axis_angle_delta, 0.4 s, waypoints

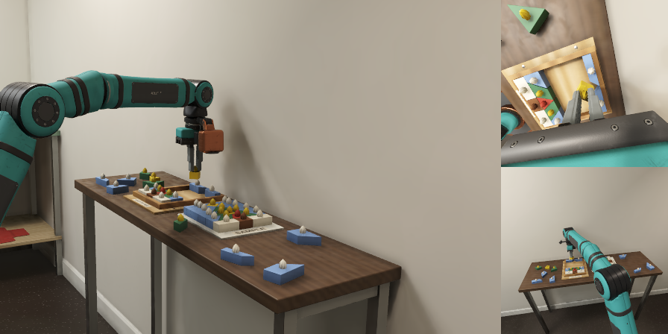R 784 451 95, -1 1 -100, 99 15 0, 14. Camera 312 -1240 437, 35 92 -19, 93 -36 3

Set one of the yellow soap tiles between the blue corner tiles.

position: 1.4 -1.7 -0.1; rotation: -0.39 -0.08 -0.92 1.0; gripper: 0.7
